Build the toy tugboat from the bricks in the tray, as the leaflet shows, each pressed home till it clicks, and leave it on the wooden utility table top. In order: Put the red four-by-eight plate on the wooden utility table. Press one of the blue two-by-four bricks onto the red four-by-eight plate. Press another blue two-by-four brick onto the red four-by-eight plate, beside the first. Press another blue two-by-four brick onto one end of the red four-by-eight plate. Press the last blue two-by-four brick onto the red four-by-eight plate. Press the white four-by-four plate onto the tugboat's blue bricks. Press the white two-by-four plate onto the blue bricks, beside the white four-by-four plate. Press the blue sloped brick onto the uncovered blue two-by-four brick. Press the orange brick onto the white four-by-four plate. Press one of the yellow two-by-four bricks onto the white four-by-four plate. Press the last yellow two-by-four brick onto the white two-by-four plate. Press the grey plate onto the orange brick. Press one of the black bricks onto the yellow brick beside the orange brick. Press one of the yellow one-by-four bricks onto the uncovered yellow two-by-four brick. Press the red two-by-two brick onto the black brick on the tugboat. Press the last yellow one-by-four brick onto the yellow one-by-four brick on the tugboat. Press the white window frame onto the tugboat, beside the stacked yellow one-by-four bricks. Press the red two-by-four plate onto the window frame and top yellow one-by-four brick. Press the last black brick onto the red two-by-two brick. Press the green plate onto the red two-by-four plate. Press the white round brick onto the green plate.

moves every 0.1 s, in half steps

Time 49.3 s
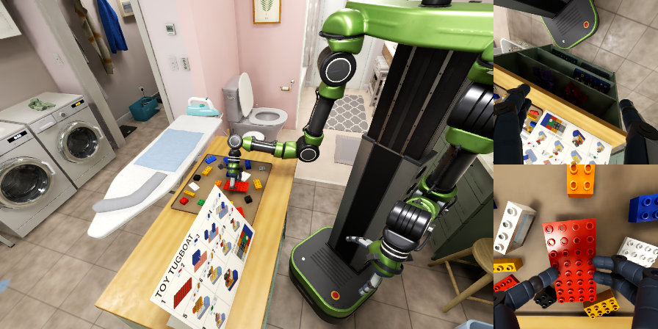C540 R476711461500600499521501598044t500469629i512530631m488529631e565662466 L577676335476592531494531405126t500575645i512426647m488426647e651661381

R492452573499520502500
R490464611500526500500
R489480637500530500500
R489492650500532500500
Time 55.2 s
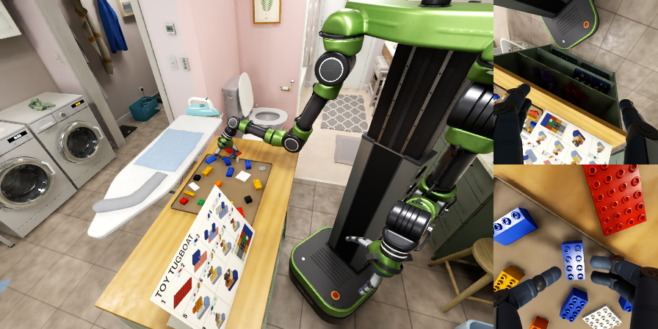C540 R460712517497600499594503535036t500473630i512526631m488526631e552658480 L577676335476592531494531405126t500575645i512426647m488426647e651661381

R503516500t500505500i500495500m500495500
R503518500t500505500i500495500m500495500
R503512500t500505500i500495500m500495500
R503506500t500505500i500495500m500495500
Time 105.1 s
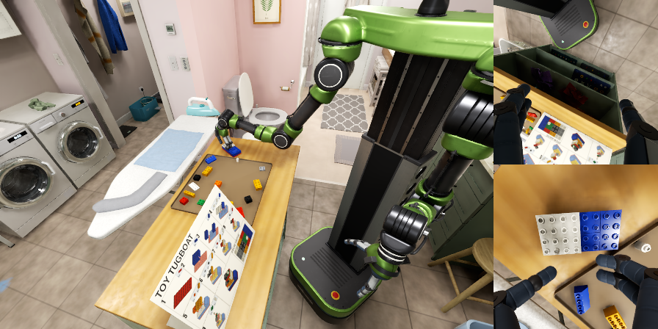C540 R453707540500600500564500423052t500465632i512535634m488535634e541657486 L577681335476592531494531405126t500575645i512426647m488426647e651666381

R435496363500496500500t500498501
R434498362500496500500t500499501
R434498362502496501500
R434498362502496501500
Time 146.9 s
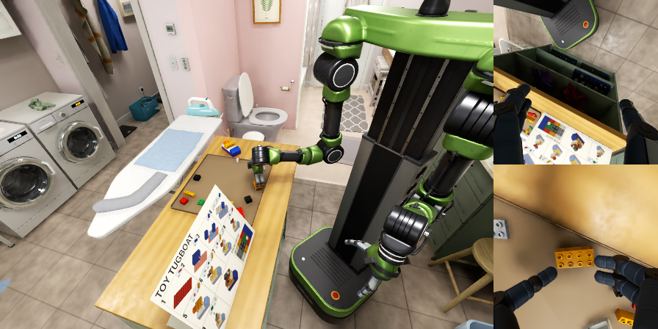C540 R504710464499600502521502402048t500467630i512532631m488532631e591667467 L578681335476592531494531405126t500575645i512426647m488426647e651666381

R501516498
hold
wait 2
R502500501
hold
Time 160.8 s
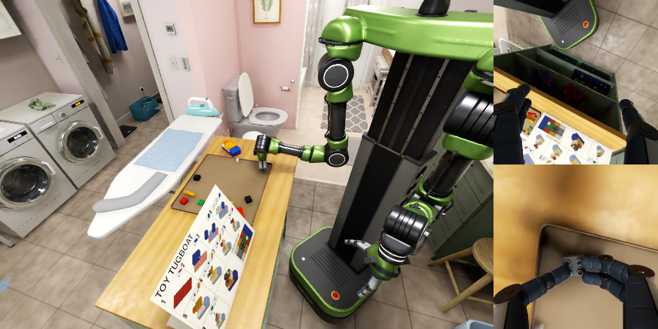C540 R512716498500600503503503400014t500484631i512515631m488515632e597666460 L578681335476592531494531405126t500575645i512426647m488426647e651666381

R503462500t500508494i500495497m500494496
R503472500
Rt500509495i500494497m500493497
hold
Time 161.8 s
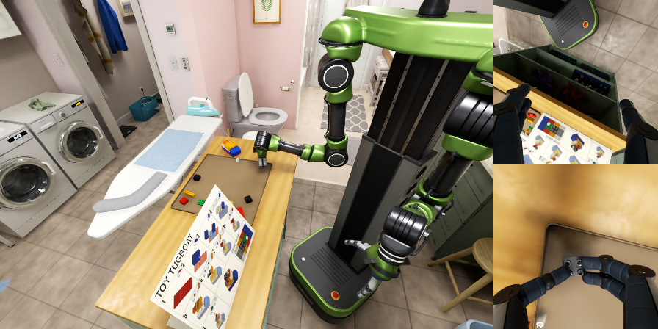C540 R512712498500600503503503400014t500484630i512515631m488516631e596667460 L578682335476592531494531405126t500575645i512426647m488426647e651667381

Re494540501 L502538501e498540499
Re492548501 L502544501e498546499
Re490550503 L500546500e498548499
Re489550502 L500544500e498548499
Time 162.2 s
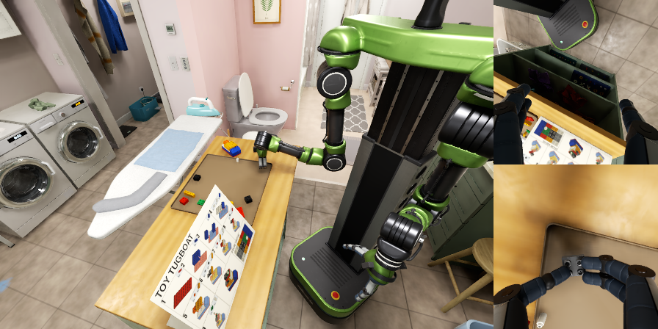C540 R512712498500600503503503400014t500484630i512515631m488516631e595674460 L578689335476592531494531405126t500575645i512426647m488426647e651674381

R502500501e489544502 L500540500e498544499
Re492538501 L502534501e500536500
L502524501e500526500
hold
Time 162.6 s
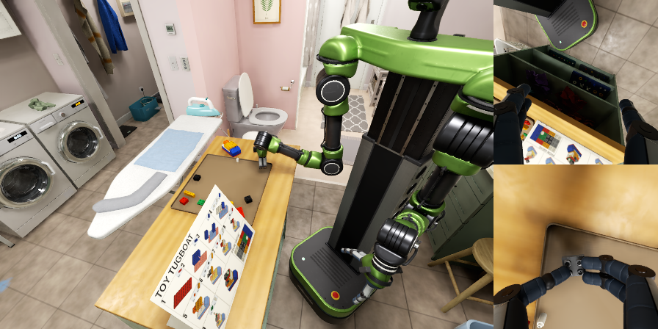C540 R512712498500600503504503400014t500484630i512515631m488516631e594680460 L578695335476592531494531405126t500575645i512426647m488426647e651680381

hold
hold
R499498502
R490478510500510500500
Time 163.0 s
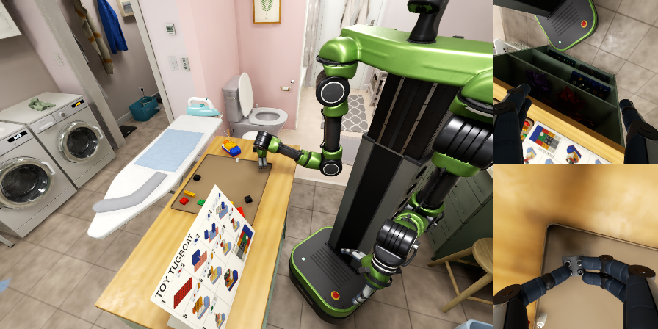C540 R512712498500600503503503400014t500484630i512515631m488516631e593681460 L578695335476592531494531405126t500575645i512426647m488426647e651681381

R478458524500520500500
R453454552500532500500
R427462578500542500500
R408478599500546500500
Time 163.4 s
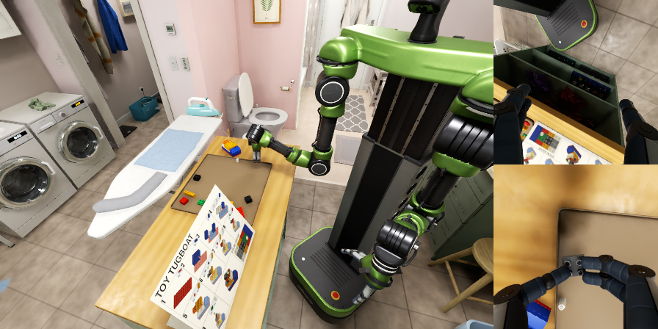C540 R504706507500600503486503401014t500484630i512515631m488516631e581682463 L578695335476592531494531405126t500575645i512426647m488426647e651681381

R399486607500550500500
R397490611500550500500 L502500501
R398490609502550501500t500510495i500493497m500492496
R399490610502550504500t500511494i500492496
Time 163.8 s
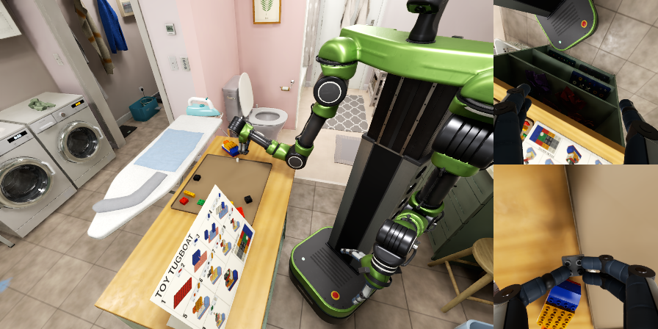C540 R487704524501600502459502409014t500484630i512515631m488516631e556679473 L577695335476592531494531405126t500575645i512426647m488426647e651681381

R401490608504550508500t500512493m500491495
R401490608503550507500i500491496
R401490608502550504500
R402492607500548500500
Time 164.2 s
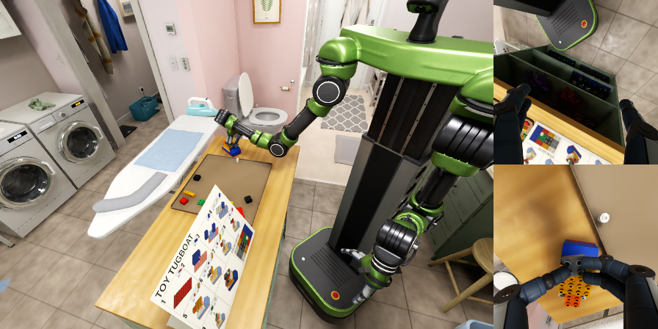C540 R470703542500600503435502424014t500484630i512515631m488516631e536669486 L577695335476592531494531405126t500575645i512426647m488426647e651681381

R406494600498544496500
R424494583498538496500
R441496561497530498500
R468504538
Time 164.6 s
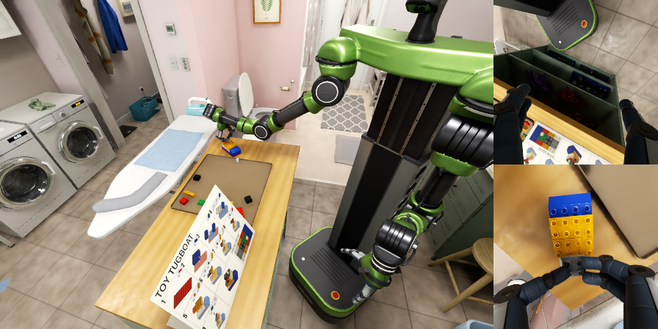C540 R457703555503600501421503439014t500484630i512515631m488516631e518651499 L577695335476592531494531405126t500575645i512426647m488426647e651681381

R487512518
R499516504t500510494i500493496m500492496
R501512498t500508495i500494497m500493496
R501506498502500501500
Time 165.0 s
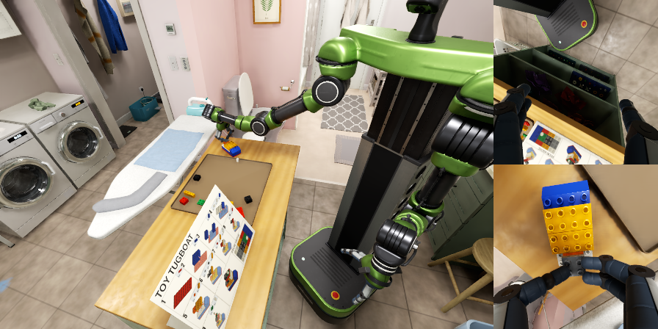C540 R456705557502600501419502441014t500484630i512515631m488516631e515646502 L578695335476592531494531405126t500575645i512426647m488426647e651681381

hold
hold
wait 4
R504496498
hold
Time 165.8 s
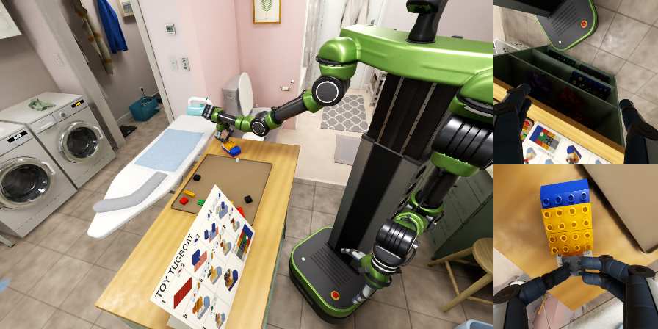C540 R456705557502600501419503441014t500484630i512515631m488515631e515647502 L577695335476592531494531405126t500575645i512426647m488426647e651681381

hold
hold
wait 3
R506498499
R506500499498498499500
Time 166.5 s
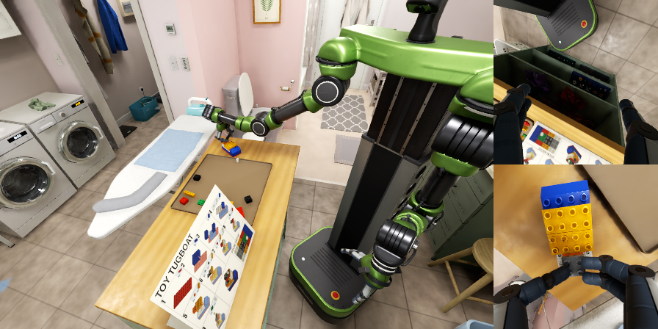C540 R456705557502600501419503441014t500484630i512515631m488515631e515647501 L577695335476592531494531405126t500575645i512426647m488426647e651681381

R506502499
R503504500
R503508500
R503514500
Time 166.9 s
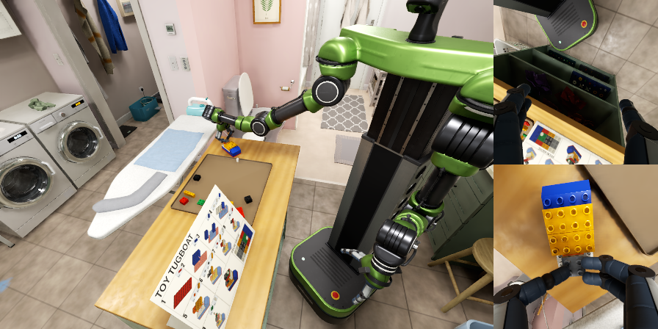C540 R456706557503600501420503440014t500484630i512515631m488515631e515647502 L577695335476592531494531405126t500575645i512426647m488426647e651681381

R504518498
R504520498t500510495i500493497m500493497
R505518496t500511494m500492496
R505518496i500492496m500491496
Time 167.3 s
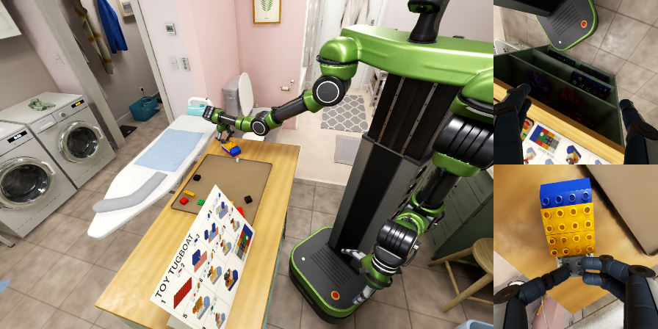C540 R456707557502600501420503440015t500484629i512515630m488516630e515646502 L578695335476592531494531405126t500575645i512426647m488426647e651681381

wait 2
R504508498t500509496i500493498m500493498
R503500500t500503499i500498499m500497499
R503498500t500499500i500501500m500501500
R503494500t500498500i500502500m500502500
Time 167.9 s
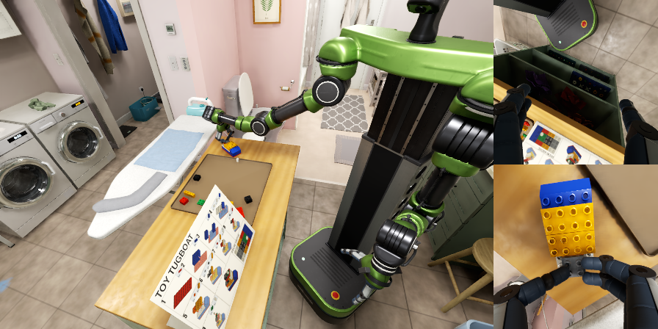C540 R456707557503600501420503440015t500484629i512515630m488516630e515646502 L577696335476592531494531405126t500575645i512426647m488426647e651681381

R503482500t500496500i500504500m500504500
R502470497500502503500t500495500i500505500m500505500
R499468487508512513500t500489500i500510500m500510500
R494474474516524526500
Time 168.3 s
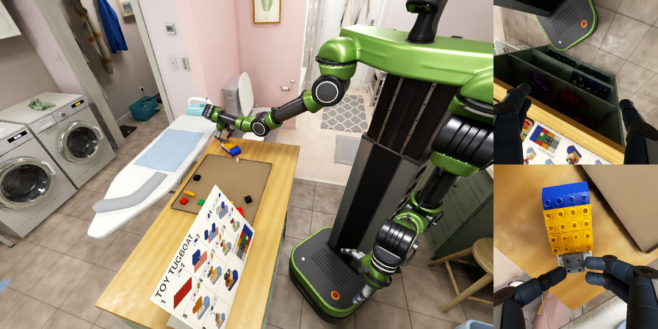C540 R456704556501600502419502441026t500478629i512521630m488521630e516648501 L577695335476592531494531405126t500575645i512426647m488426647e651681381

R489480460525536545500
R486480451529542560500
R486480448529544573500
R485480442523546578500
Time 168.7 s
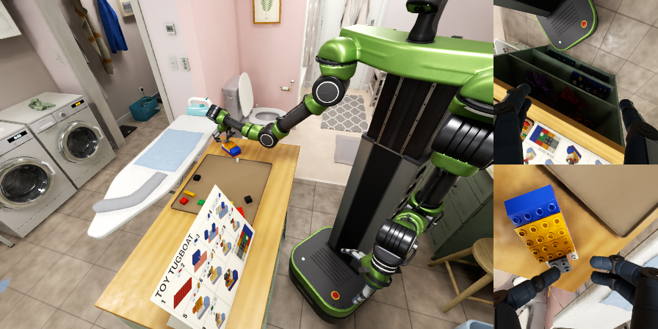C540 R453701550475595519410484459038t500471629i512527630m488527630e526661492 L577695335476592531494531405126t500575645i512426647m488426647e651681381

R479484436508552575500
R473488427491558572500
R465492418470562562500
R462496416455562556500
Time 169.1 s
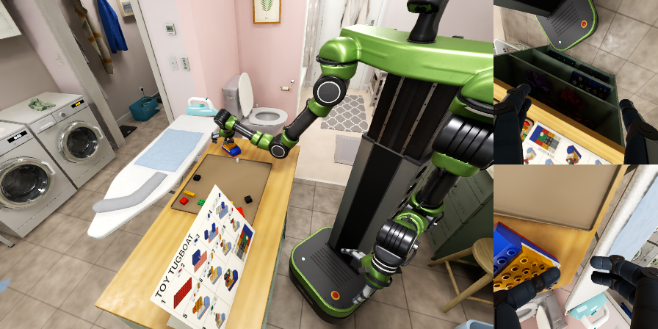C540 R448699539447579531415448487039t500471629i512527630m488527630e537670484 L578695335476592531494531405126t500575645i512426647m488426647e651681381

R457498413444562548500
R458500411437562541500
R456502410432562530500
R456504410427562519500
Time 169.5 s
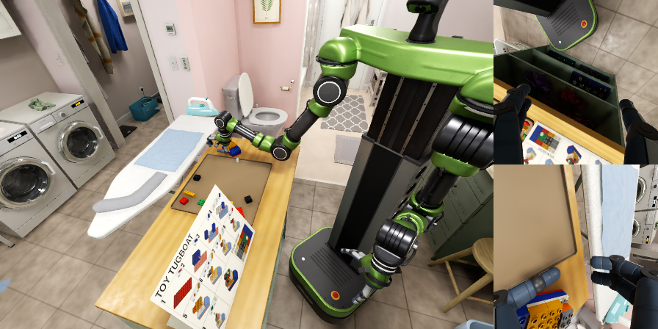C540 R440699525438574527434433534039t500471629i512527630m488527630e538671482 L577695335476592531494531405126t500575645i512426647m488426647e651681381

R455506411427564507500
R455508414426564497500
R456510420431564480500
R457512425436562466500
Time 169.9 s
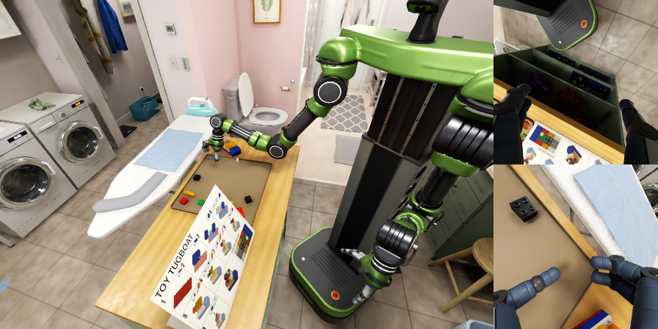C540 R433701510446582517455455577039t500471629i512527630m488527630e533668483 L577695335476592531494531405126t500575645i512426647m488426647e651681381

R460514435444560451500
R462516439452556439500
R464518440462558433500
R464516437469562436500
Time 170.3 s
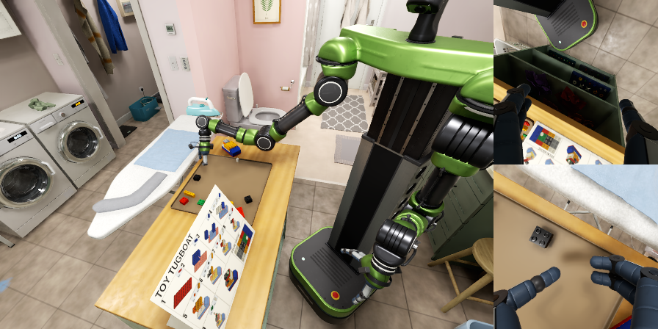C540 R427704500478597504477491597039t500471629i512527630m488527630e516655486 L577695335476592531494531405126t500575645i512426647m488426647e651681381

R465514428478570452500
R466514424486576471500
R471518430495570487500
R478522448498558496500
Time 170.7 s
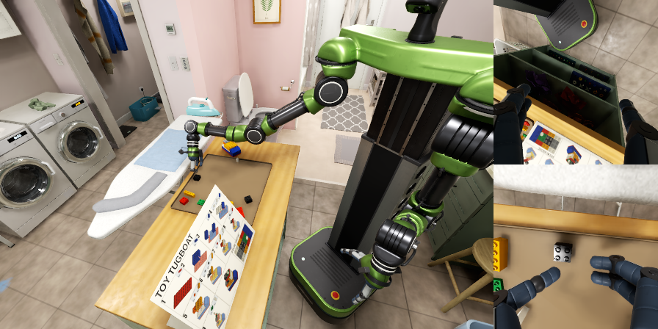C540 R421707488500600498516502599039t500471629i512527630m488527630e507646484 L577695335476592531494531405126t500575645i512426647m488426647e651681382

R489526470500536500500
R495528487499518502500
R501522496
hold
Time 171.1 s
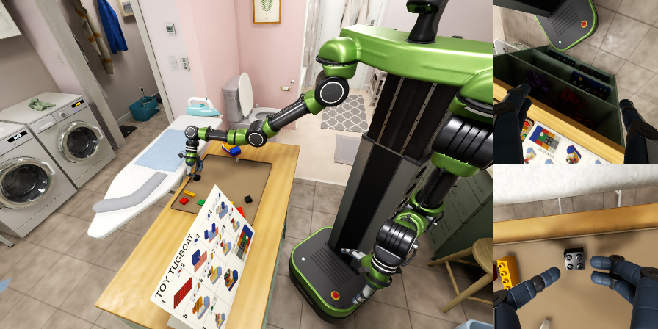C540 R419712484500600498531502595039t500471629i512527630m488527630e508648482 L577695335476592531494531405126t500575645i512426647m488426647e651681382

hold
hold
hold
R504506501t500504500i500496500m500495500
R503516502
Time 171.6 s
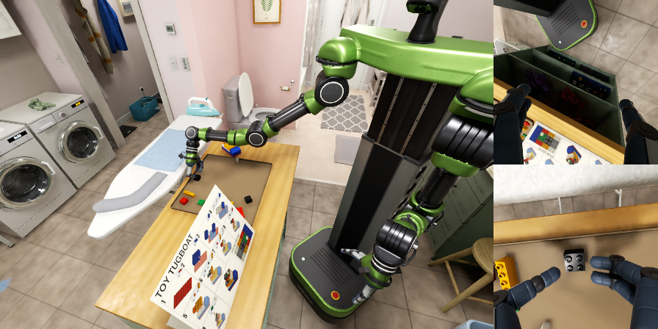C540 R419713484500600497531502595038t500472629i512526630m488526630e508648482 L577695335476592531494531405126t500575645i512426647m488426647e651681381

R503518502t500504500i500496500m500495500
R503512500t500504500i500496500m500495500
Rt500504500i500496500m500495500
Rt500504500i500496500m500495500
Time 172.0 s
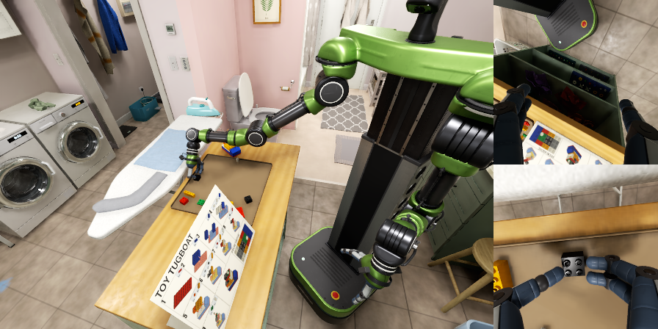C540 R419715485500600497531502595027t500477629i512521630m488520630e508648482 L577695335476592531494531405126t500575645i512426647m488426647e651681382

Rt500504500i500496500m500495500
R503498500t500504500i500496500m500495500
Rt500504500i500496500m500495500
R503496500t500504500i500496500m500495500
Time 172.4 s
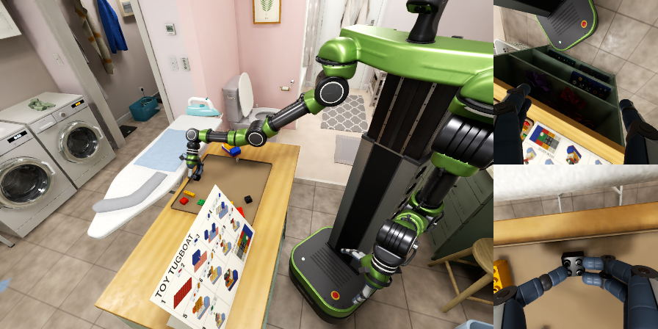C540 R419716485500600497531502595017t500482629i512517630m488515630e508648482 L577695335476592531494531405126t500575645i512426647m488426647e651681382

R503484500t500504500i500496500m500495500
R503472500t500499501i500496501m500500499
R503462500t500499500i500496501m500500499
R503460500t500503498i500499499m500497498
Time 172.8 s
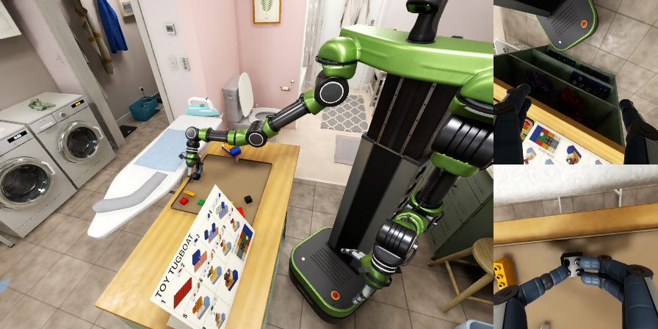C540 R419713485500600497531502595015t500482630i512513631m488514631e508648482 L577695335476592531494531405126t500575645i512426647m488426647e651681382

R503470500t500508496i500498498m500494498
Ri500498497
Rt500508496i500496498
Rt500505497i500499499
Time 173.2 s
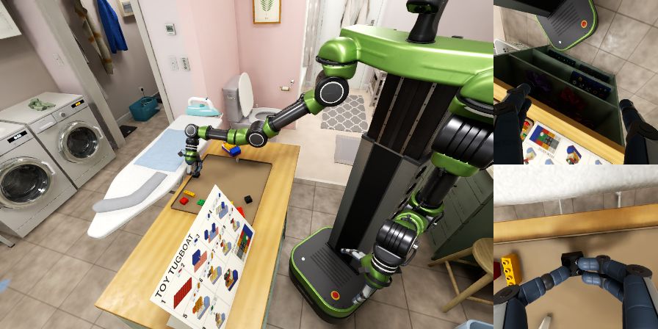C540 R419709485500600497531502595013t500484629i512511629m488515632e509649482 L577695335476592531494531405126t500575645i512426647m488426647e651681381

Rm500492496
Rm500492495
R507484505502504501500t500505498m500491495
R514462515502510501500
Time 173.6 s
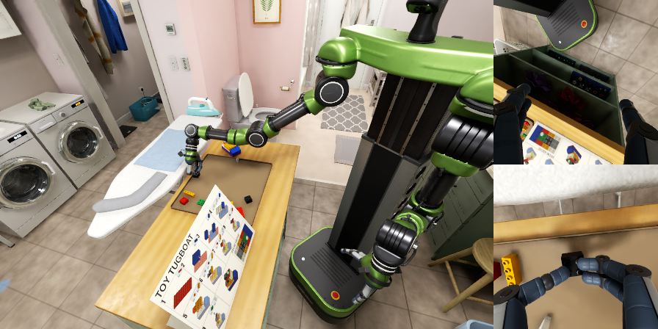C540 R419709485500600498531502595012t500483629i512511629m488515632e509649482 L577695335476592531494531405126t500575645i512426647m488426647e651681382

R530450541500518503500i500499500
R552452572500524503500t500506497m500491495
R571466600502528501500
R582478615503530502500t500507496i500498499m500490494
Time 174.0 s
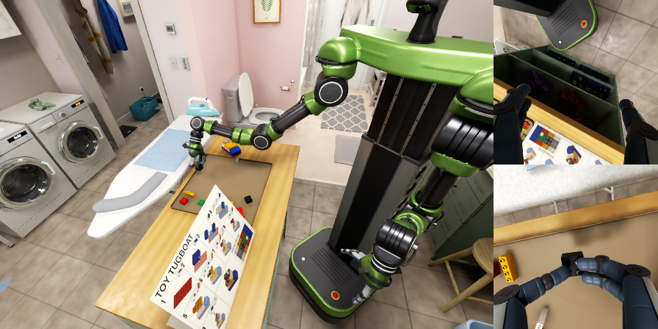C540 R425702494498600498542502591012t500483629i512510628m488515632e516655485 L577695335476592531494531405126t500575645i512426647m488426647e651681382

R586488620503532502500t500508496m500489494
R586492620503534502500t500509495i500498499m500488493
R585492619504534501500i500498499
R585492619504532501500t500510495m500487493
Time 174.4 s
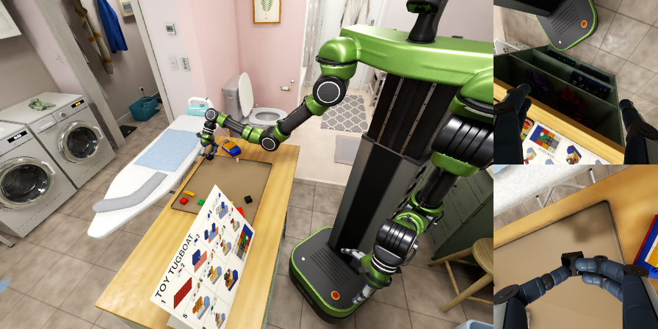C540 R439700514497600500558502581011t500483629i512508628m488515632e527662490 L577695335476592531494531405126t500575645i512426647m488426647e651681381

R585492622504532501500
R585492622503532500500
R585492619503532500500
R581492614503530500500
